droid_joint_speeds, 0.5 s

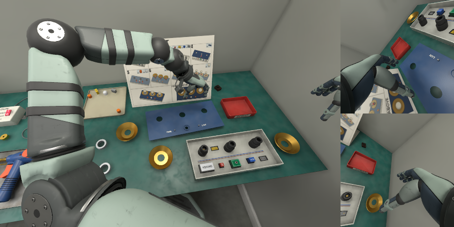R joints 165 -14 -34 108 -38 -23 4, 504 -274 258, 0 0 -100, 100 0 0, 81, tips 13 -10 103, 18 89 104, 3 90 105, -11 90 102. L joints 129 31 50 99 28 -19 -67, 536 77 120, 0 -1 -100, -56 83 -1, 80, tips 12 8 104, 20 -85 105, 5 -86 105, -8 -34 55. Torso joints 623. Base. Head 22 54. Camera 123 26 546, 54 22 -81, 37 -93 0

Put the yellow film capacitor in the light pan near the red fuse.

[-0.01, 0.00, 0.00, 0.00, 0.00, 0.00, 0.00, 0.00, 0.000, 0.000, 0.000, 0.000, 0.000, 0.000, 0.000, 0.000, 0.000, 0.000, 0.000, 0.000, 0.35, 0.63, -0.25, 0.38, 0.21, 0.00, -0.24, 0.49, 0.000, -0.034, 0.000, 0.000, 0.036, 0.000, 0.000, 0.035, 0.000, 0.000, 0.000, 0.000, 0.001, 0.000, 0.000, 0.000, 0.00, 0.00]
